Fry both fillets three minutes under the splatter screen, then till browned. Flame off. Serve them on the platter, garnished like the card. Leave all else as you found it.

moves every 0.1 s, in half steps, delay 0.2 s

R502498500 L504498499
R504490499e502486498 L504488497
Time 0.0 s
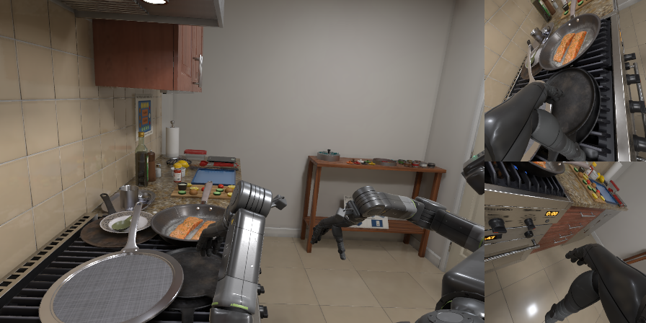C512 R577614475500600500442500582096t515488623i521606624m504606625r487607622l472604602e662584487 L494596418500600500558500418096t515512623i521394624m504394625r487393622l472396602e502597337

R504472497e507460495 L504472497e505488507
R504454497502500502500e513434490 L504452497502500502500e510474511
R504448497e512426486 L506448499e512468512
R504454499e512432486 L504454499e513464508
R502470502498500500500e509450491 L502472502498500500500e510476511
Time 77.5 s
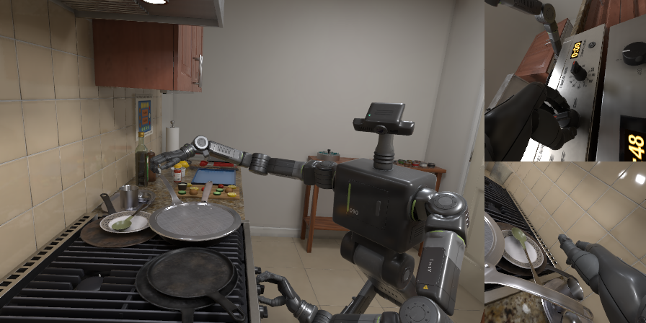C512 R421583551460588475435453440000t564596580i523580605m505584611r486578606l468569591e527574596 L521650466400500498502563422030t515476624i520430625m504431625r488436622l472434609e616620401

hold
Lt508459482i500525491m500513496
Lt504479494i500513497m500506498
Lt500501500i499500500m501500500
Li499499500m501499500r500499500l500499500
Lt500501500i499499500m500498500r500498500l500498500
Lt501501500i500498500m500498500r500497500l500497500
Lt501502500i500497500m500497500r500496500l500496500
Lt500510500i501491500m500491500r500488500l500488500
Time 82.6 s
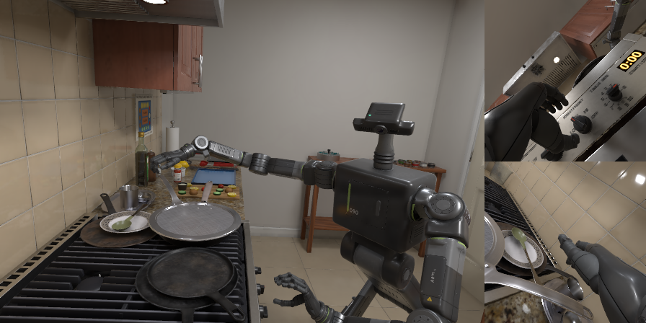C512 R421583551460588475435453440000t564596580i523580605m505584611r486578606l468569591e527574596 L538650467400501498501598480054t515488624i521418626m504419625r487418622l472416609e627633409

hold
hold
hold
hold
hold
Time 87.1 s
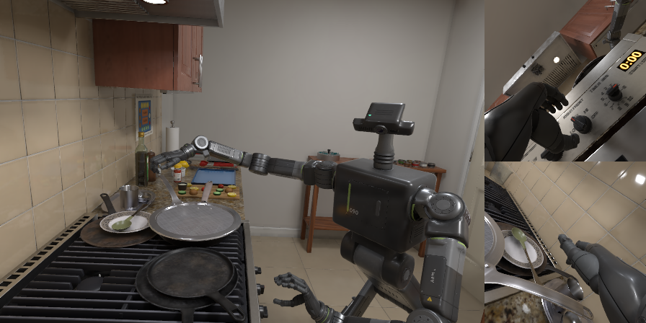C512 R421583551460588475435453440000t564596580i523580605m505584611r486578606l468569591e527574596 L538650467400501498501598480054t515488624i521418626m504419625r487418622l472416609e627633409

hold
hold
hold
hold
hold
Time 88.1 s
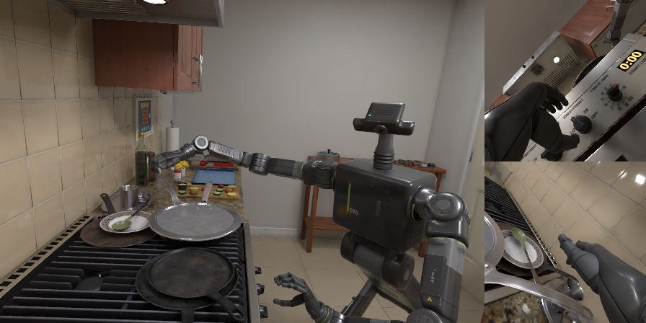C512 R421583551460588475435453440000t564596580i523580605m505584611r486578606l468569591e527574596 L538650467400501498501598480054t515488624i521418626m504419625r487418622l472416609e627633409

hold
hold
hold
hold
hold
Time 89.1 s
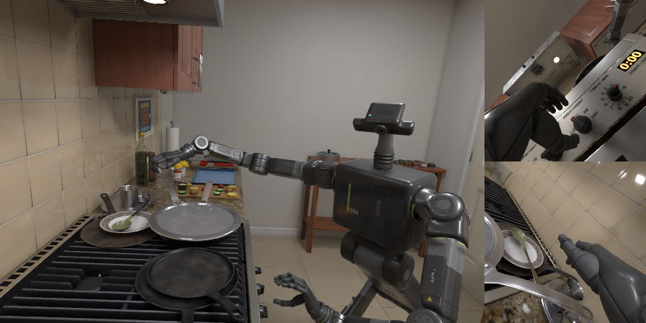C512 R421583551460588475435453440000t564596580i523580605m505584611r486578606l468569591e527574596 L538650467400501498501598480054t515488624i521418626m504419625r487418622l472416609e627633409

hold
hold
hold
hold
hold
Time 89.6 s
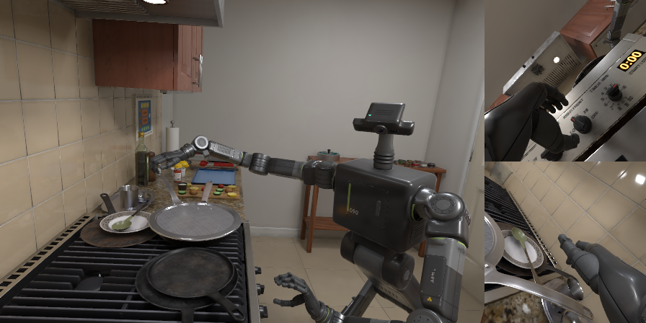C512 R421583551460588475435453440000t564596580i523580605m505584611r486578606l468569591e527574596 L538650467400501498501598480054t515488624i521418626m504419625r487418622l472416609e627633409

hold
hold
hold
hold
hold
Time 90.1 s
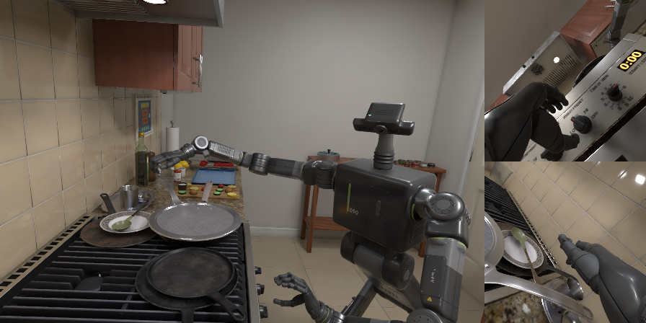C512 R421583551460588475435453440000t564596580i523580605m505584611r486578606l468569591e527574596 L538650467400501498501598480054t515488624i521418626m504419625r487418622l472416609e627633409

hold
hold
hold
hold
hold
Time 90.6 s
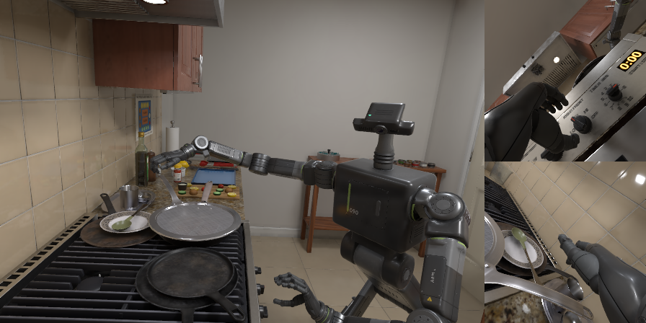C512 R421583551460588475435453440000t564596580i523580605m505584611r486578606l468569591e527574596 L538650467400501498501598480054t515488624i521418626m504419625r487418622l472416609e627633409

hold
hold
hold
hold
hold
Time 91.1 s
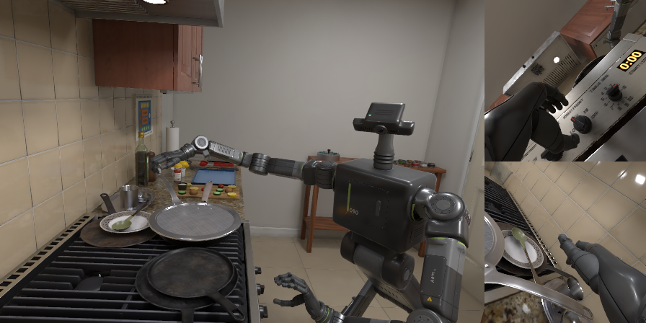C512 R421583551460588475435453440000t564596580i523580605m505584611r486578606l468569591e527574596 L538650467400501498501598480054t515488624i521418626m504419625r487418622l472416609e627633409

hold
hold
hold
hold
hold
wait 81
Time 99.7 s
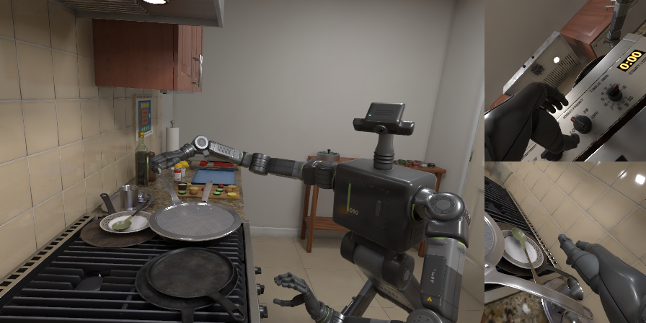C512 R421583551460588475435453440000t564596580i523580605m505584611r486578606l468569591e527574596 L538650467400501498501598480054t515488624i521418626m504419625r487418622l472416609e627633409

hold
hold
hold
hold
hold
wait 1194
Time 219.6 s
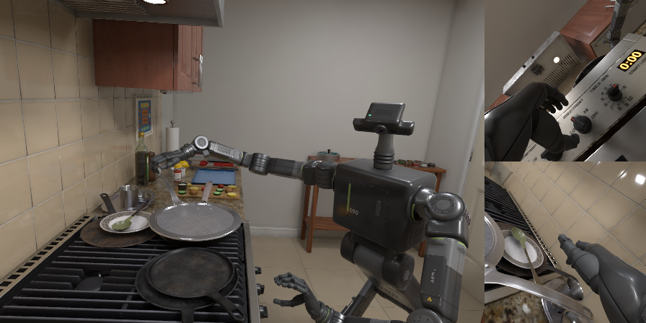C512 R421583551460588475435453440000t564596580i523580605m505584611r486578606l468569591e527574596 L538650467400501498501598480054t515488624i521418626m504419625r487418622l472416609e627633409

hold
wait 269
R502502500
R502526498
R502552498502498502500
R500570500
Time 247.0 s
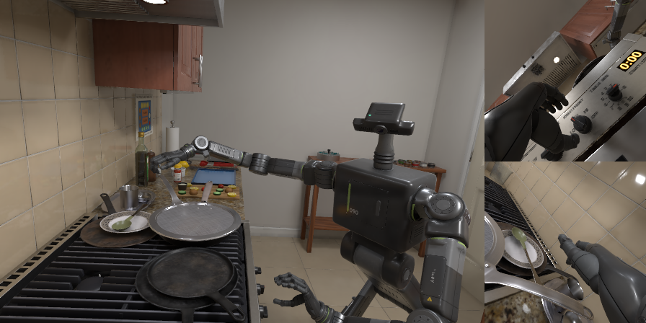C512 R421584551460588475435453440000t564596580i523580605m505584611r486578606l468569591e527574596 L538650467400501498501598480054t515488624i521418626m504419625r487418622l472416609e627633409

R500572502
R503564504
R507550503500498502500
R507526503
L502498500
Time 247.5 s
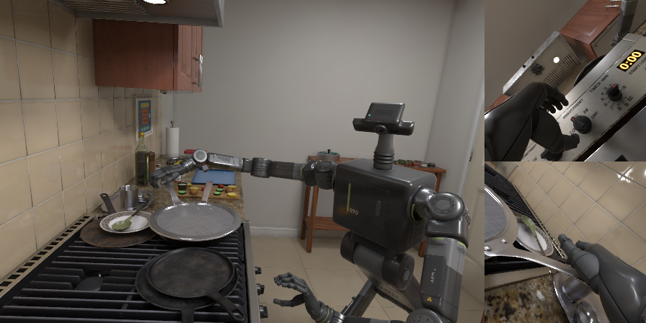C512 R421600551460588475436453439000t564596580i523580605m505584611r486578606l468569591e529579597 L538650467400501498501598480054t515488624i521418626m504419625r487418622l472416609e627633409

R504496499
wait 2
Ri500487493m500486492r501487492l502489493
hold
Ri500488492m500486492r501488491l501490493
Ri500490491m500488490r501489490l501492492
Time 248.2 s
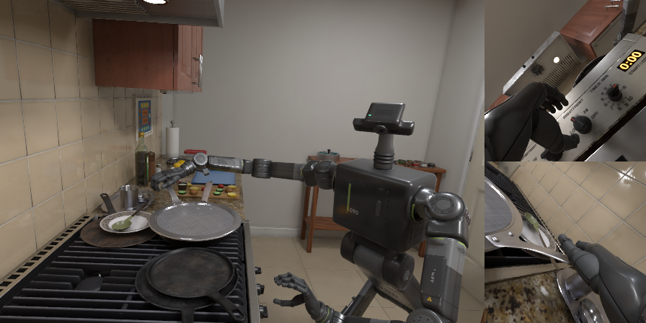C512 R421603552459588475436453439000t564596580i523577604m505580609r487574604l469566590e530580598 L538650467400501498501598480054t515488624i521418626m504419625r487418622l472416609e627633409

Ri500491490m500490490r500490490l501493491
Ri499493490m500491489r500492489l501494491
Ri500494490m500493489r500494489l500496491
Ri500494490m500493489r500494489l500496491
Ri500494489m500494488r500494489l500501501
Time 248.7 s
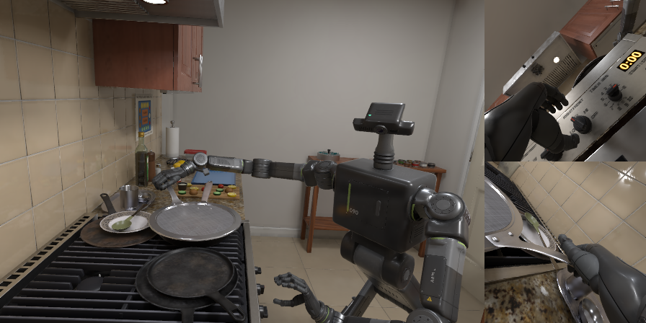C512 R421603552459588475436453439000t564596580i522558588m505560592r487555587l471551575e529580598 L538650467400501498501598480054t515488624i521418626m504419625r487418622l472416609e627633409

Ri500494489m500494488r500494488
Ri500499497m500496492r500497493l500500501
Rm500501500r501500500l500500499
Rt498501499i500500499m500500499r500501500
Ri500500499l500500499
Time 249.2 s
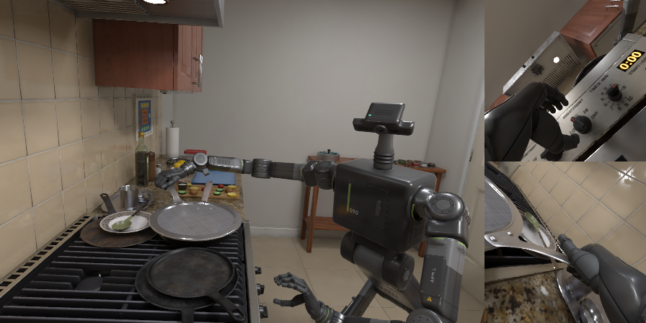C512 R421603552459588475436453439000t564596580i522550573m505550574r488546569l471550572e529580598 L538650467400501498501598480054t515488624i521418626m504419625r487418622l472416609e627633409

Rt497501499m500500499r500500499
Rt496502499i500500498m500500498r500500499
Rt495502499r500500499
Rt495502499l500500499
Ri500500498m500500498r500500499
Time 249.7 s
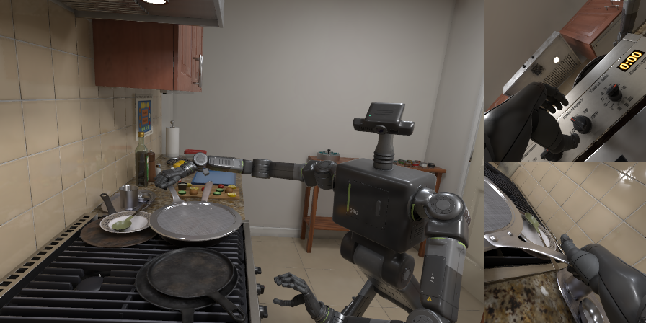C512 R421603552459588475436453439000t560598579i523550572m505550573r488547569l471549570e529580598 L538650467400501498501598480054t515488624i521418626m504419625r487418622l472416609e627633409

Rt497501500r500500499
R502488500t498501500r500500499
R502480500i500500498m500500498r500500499l500500499
R502474498r500500499
R501472496498500500500r500500499
R496464488491502497500
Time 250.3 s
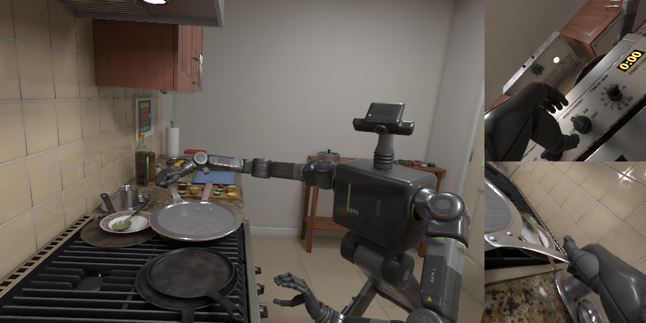C512 R421601552459588475436453439000t554600578i522550570m505550569r488547567l471549569e529580598 L538650467400501498501598480054t515488624i521418626m504419625r487418622l472416609e627633409

R490458477487504496500m500500499l500500499
R489460445485514496500i500500499r500500499
R492470412488524498500i500500498m500500499
R498480385491532497500i500500498m500500498r500500499l500499499
R502484380494532499500r500500498e476488465
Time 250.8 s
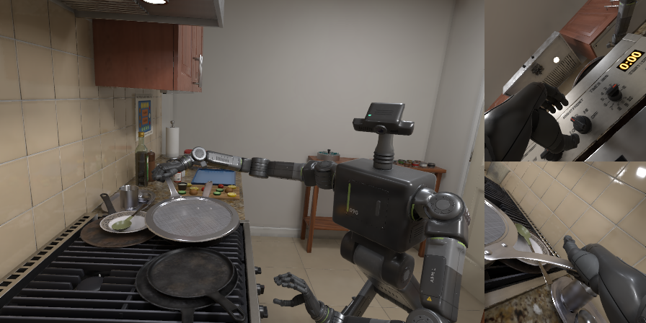C512 R419594545459587471432450446000t554600578i522547571m505550568r488547566l470549568e527579595 L538650467400501498501598480054t515488624i521418626m504419625r487418622l472416609e627633409

R501490378496530499500l500499499
R495492379496528499500i501502494m500500496r500500497l500500498
R490496382495524497500r500500497
R484500383495522497500i501502494
R482500385495518497500m500500497r500500497l500500499
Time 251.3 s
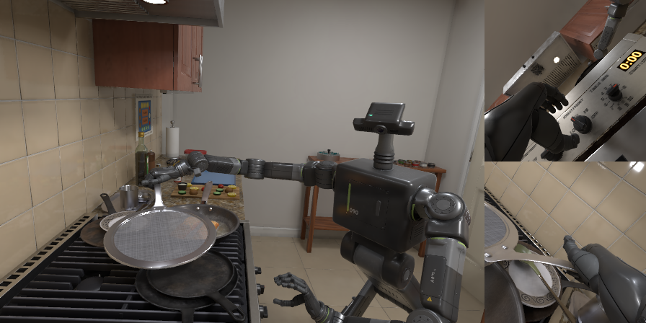C512 R417592516453586481422449464000t554600578i522546570m505549566r488548563l470549566e520578584 L538650467400501498501598480054t515488624i521418626m504419625r487418622l472416609e627633409

R480502386497514496500i500501495m500501497l500500499
R479510390497512496500m500501497r500501497
R482522400497510494500m500501497r500501497l500500499
R487544429497508494500i500501496m500501497
R494558459497506494500m500501497r499501497l500500499
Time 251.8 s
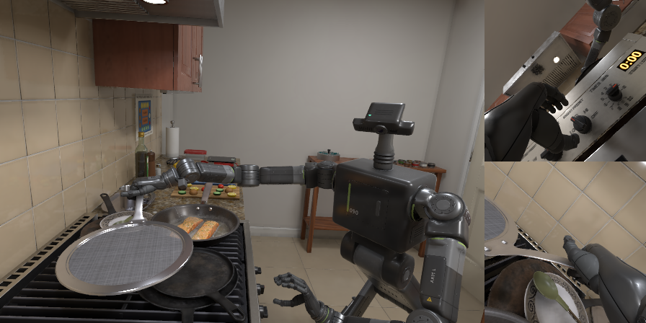C512 R411594488453587488416452475000t554600578i522546567m505549563r488547560l470549564e512579557 L538650467400501498501598480054t515488624i521418626m504419625r487418622l472416609e627633409

R498560486i500501496m500501497r499501497l500500499
R501550496495500497500m500501497e500516490
R502528502495500497500i500501496m500501497r500501497l500500499
Rm500501497r500501497l500500499
Ri500501496
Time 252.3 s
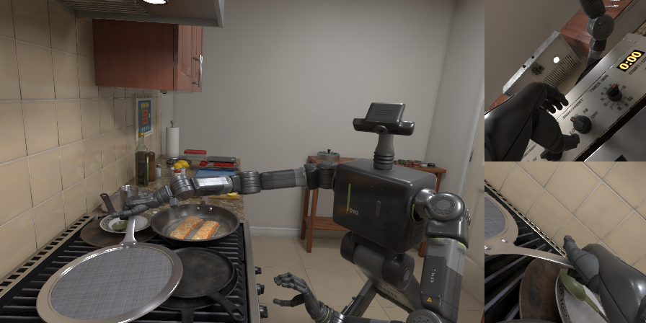C512 R409608481456589490414455477000t554600578i522546566m505548562r487546557l470549563e512582543 L538650467400501498501598480054t515488624i521418626m504419625r487418622l472416609e627633409

Rm500501497r500501497l500500499
R504496499494500499500m500501497l500500499
R504496499i501501496r500501497
R504496499493500497500m500501497l500500499
Ri500500496r500501497l500500499
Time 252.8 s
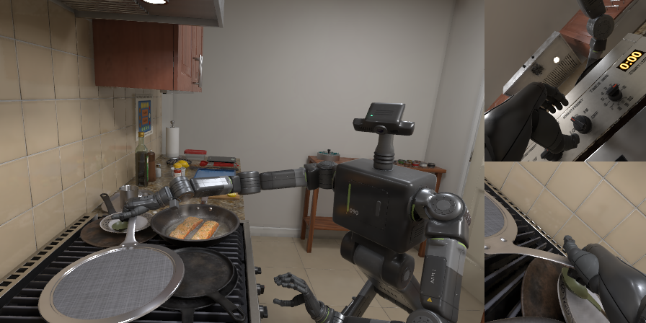C512 R410609481456589490414455477000t554600578i522545564m505548561r488545555l470549562e512582543 L538650467400501498501598480054t515488624i521418626m504419625r487418622l472416609e627633409

Rm500501497l500500499
Rm500501497r500501497l500500499
Ri500501496l500500499
Rm500501497r500501497l500500499
Ri500501496l500500499
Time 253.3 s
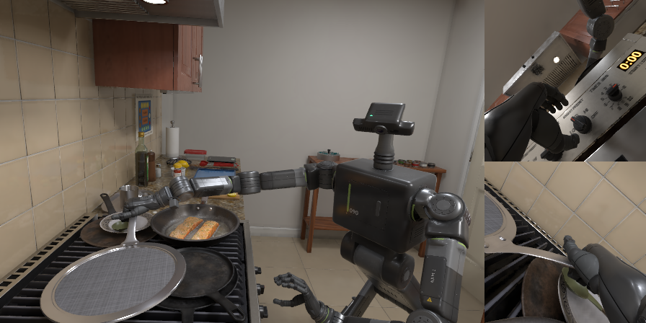C512 R410609481457590489413456477000t554600578i522544563m505547560r488544553l470550560e512582543 L538650467400501498501598480054t515488624i521418626m504419625r487418622l472416609e627633409

R504492499t503499500m500501497l500500499
Rt506497501l500500499
Rt508496502i501501496m500501497l500500499
Rt508496502l500500499
Rl500500499
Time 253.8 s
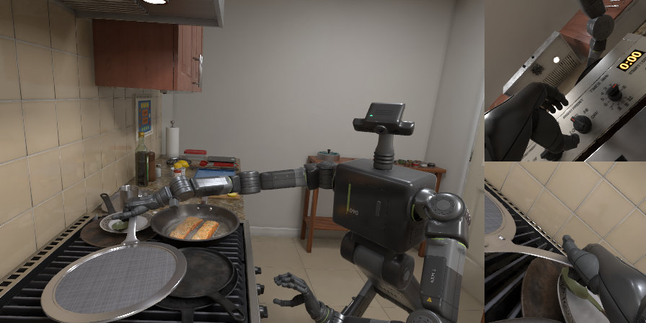C512 R410609481457590489413455477000t558599578i522544562m505547560r488544553l470550559e512582543 L538650467400501498501598480054t515488624i521418626m504419625r487418622l472416609e627633409

R503498504i500501496m500501497
R499504508l500500499
R498510510
R499512508i500501496
R501510504l500500499
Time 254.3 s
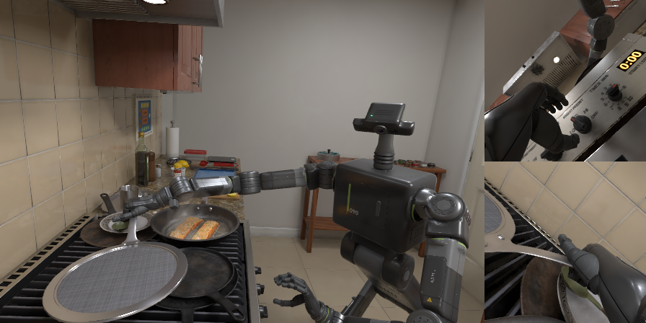C512 R409610482457590489413455477000t564596580i523543561m505547559r488543552l470550558e512582543 L538650467400501498501598480054t515488624i521418626m504419625r487418622l472416609e627633409

hold
hold
Rr500502497
Rm500501497l500500499
R504496499498500500500i500501497r500501498
Ri500500509m500499509r500498510l500499507
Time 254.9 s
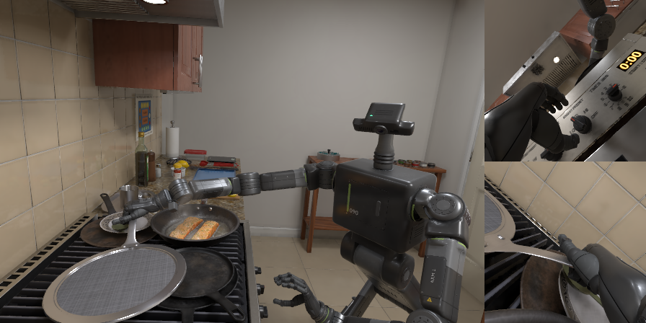C512 R409612482457590489413455477000t564596580i522543561m505547559r488543552l470550558e512583543 L538650467400501498501598480054t515488624i521418626m504419625r487418622l472416609e627633409

R504496499498500500500i500513531m500510536r501506535l500504522
Ri500530539m500535549r500528549l499514529
Ri501535531m500535538r497537540l498516521
Rr498524517l498515511
Ri501512504m500512503r500512505l499508504
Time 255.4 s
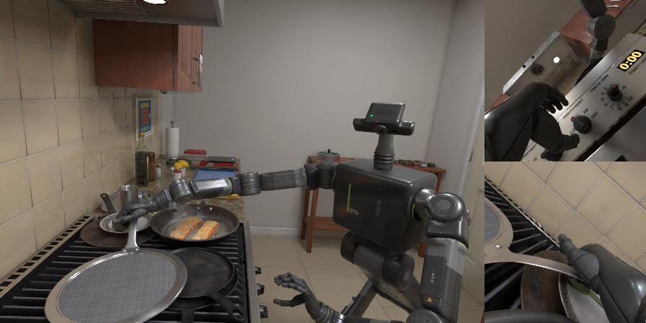C512 R409612482456589490414455477000t564596580i522554591m505555595r489548587l470553579e512583543 L538650467400501498501598480054t515488624i521418626m504419625r487418622l472416609e627633409

Rm500506501r500506502l499505502
Rr500505501l500502501
Ri500501500
hold
hold
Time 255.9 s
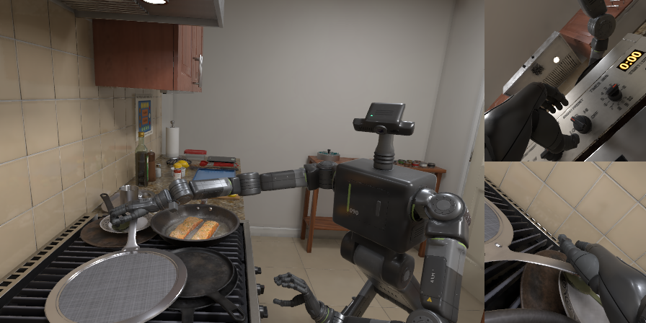C512 R409612482456589489413455478000t564596580i523580605m505584611r487578606l468568591e512584543 L538650467400501498501598480054t515488624i521418626m504419625r487418622l472416609e627633409

hold
hold
hold
hold
R504494499
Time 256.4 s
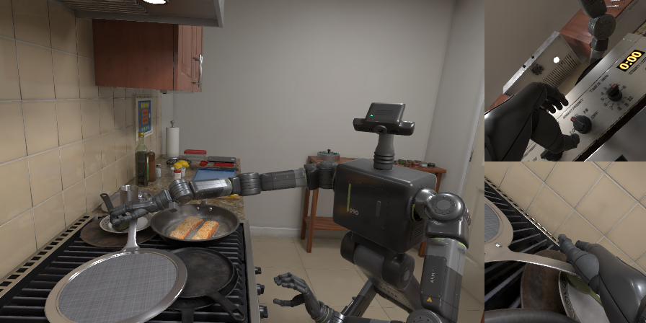C512 R409612482456589489413455478000t564596580i523580605m505584611r487578606l468569591e512584543 L538650467400501498501598480054t515488624i521418626m504419625r487418622l472416609e627633409

R506486497508496499500
R510476496514494496500
R512466496514494496500
R510460496510496498500
R510442498506498499500
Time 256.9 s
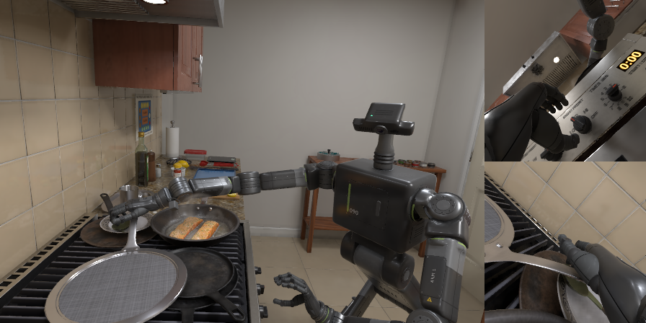C512 R409610482458590492413457474000t564596580i523580605m505584611r487578606l468569591e512582543 L538650467400501498501598480054t515488624i521418626m504419625r487418622l472416609e627633409

R510426498
R510424498
R508438499
R506464499
hold
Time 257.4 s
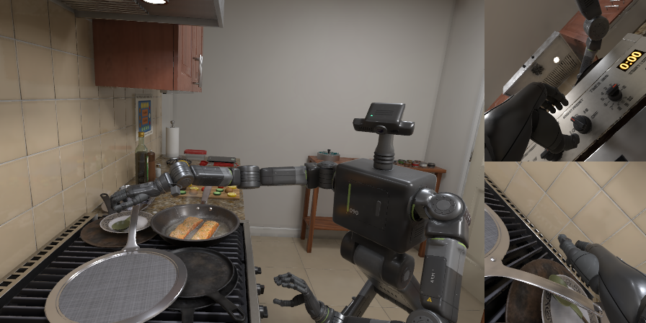C512 R411597482459591495413460471000t564596580i523580605m505584611r487578606l468569591e511575542 L538650467400501498501598480054t515488624i521418626m504419625r487418622l472416609e627633409

hold
hold
hold
Rt502498501i499501502m500499500
Rt512479513i498506511m499491497r500495499l500499500
Rt507448532i495515518m500476489r501480491l501493497
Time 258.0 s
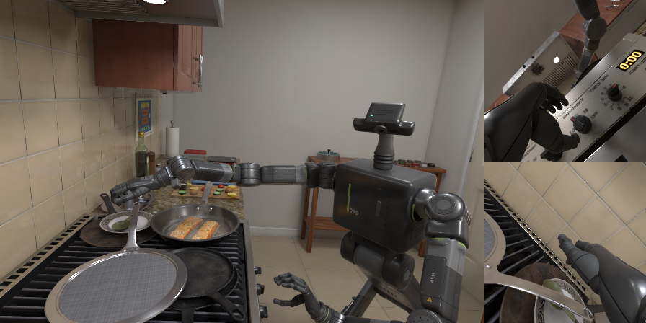C512 R411593482459591496413460471000t564595580i523580605m505584611r487578606l468569591e511574542 L538650467400501498501598480054t515488624i521418626m504419625r487418622l472416609e627633409

Rt480421541i494518515m501465473r502468476l505478487
Rt444415529i494513507m501472471r503470466l509473479
Rt449442512i497506501m501486480r502483472l512482476
Rt466470499i499504499l507493484
Rt487489497m501498494l503498491
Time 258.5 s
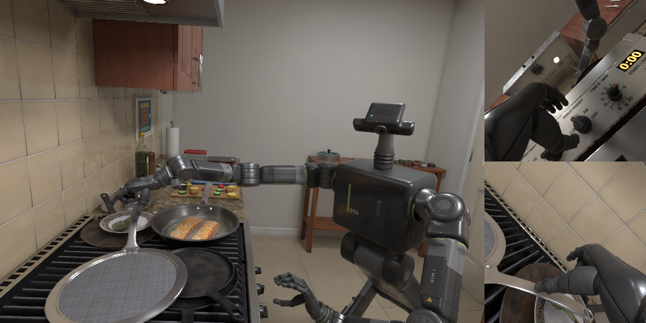C512 R411593482459591496413460471053t538506626i516602625m506547582r489543576l475543574e511574542 L538650467400501498501598480054t515488624i521418626m504419625r487418622l472416609e627633409

Rt494496499r500500498l501499495
Ri500501500m500499497r500500499l501500498
Rl500500498
hold
hold
R516490514504488501500t500504502i500491502
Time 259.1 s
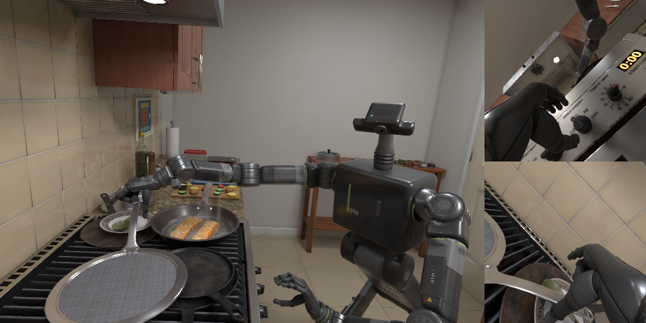C512 R411593482459591496413460471072t515488623i515606624m506544574r490540566l479539560e511574542 L538650467400501498501598480054t515488624i521418626m504419625r487418622l472416609e627633409

R531482530510476502500t500510502i500486502e501500569
R544476548515468504500t500513501i500484501e502500593
R548476551515464506500t500512500i500488500e507498596
R551476553515462506500t500509500i500489500
R550478551515462504500t499510500i499489500
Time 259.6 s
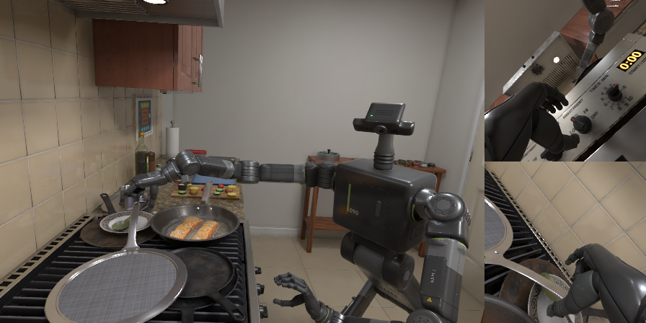C512 R417590488458591495420461455052t516500625i515589625m506544574r490540566l479539560e511574552 L538650467400501498501598480054t515488624i521418626m504419625r487418622l472416609e627633409

R550476549517462503500t500511500i500495500
R548478551517464503500t500510500i500496500
R548476551517462505500t501508499i501489498m500500499r500500499l500500499
R549476553515462504500t500498500i500498500m500500501l501500500
R548478551515462504500t500499500i499500500m500500501
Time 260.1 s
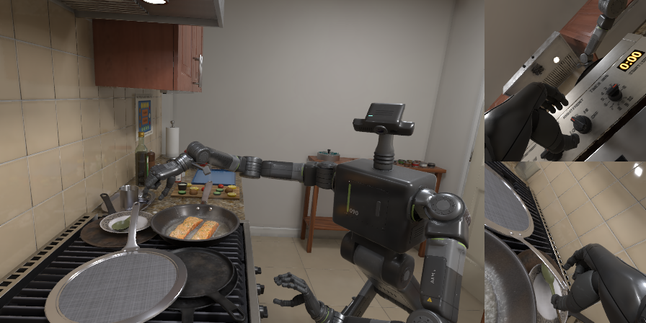C512 R428585500456589494440466428031t515515625i515578625m506544574r490540566l479539559e515573572 L538650467400501498501598480054t515488624i521418626m504419625r487418622l472416609e627634409

R548480551515464506500t499500500i499505501l500500501
R548482551517464505500r500500501
R549484553517464505500
R547484553517462505500t500501500
R547486553515462506500
